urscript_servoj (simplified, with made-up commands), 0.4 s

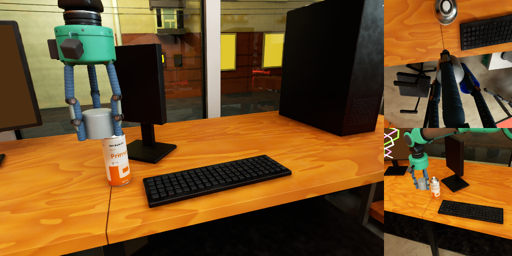R joints -70 57 12 43 0 67 34, 372 938 205, 1 2 -100, 59 -81 -1, 64. Torso joints 245. Camera -121 866 343, 92 -24 -30, -27 -96 -4
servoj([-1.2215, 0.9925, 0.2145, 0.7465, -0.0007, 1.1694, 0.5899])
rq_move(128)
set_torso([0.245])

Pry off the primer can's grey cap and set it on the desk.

servoj([-1.2217, 1.0505, 0.2388, 0.7349, -0.0016, 1.1000, 0.5905])
rq_move(145)
